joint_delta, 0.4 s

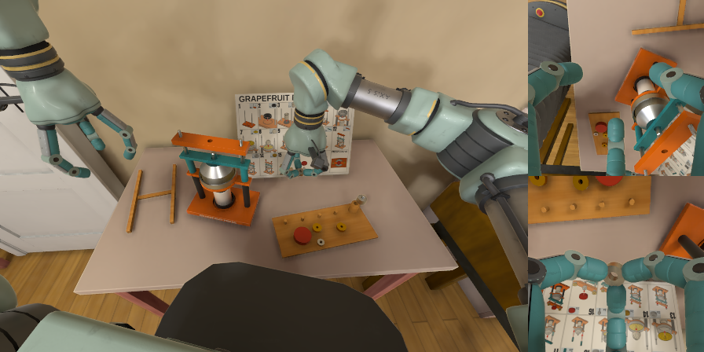R joints 91 11 -81 90 -132 124 137, 491 2 206, -1 -1 -100, 20 98 -1, 15, tips 0 -17 132, 13 7 132, -13 8 132. L joints 121 73 -88 121 -123 146 46, 333 372 338, 0 0 -100, 64 77 0, 68, tips 0 42 147, 37 -21 147, -37 -21 147. Torso joints 325. Base. Camera 104 18 600, 67 13 -73, 20 -98 0

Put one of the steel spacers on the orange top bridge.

R599329513287528556524486t500502499i498498499m502499499 L500500501500501500501500t500500500i500500500m500501500
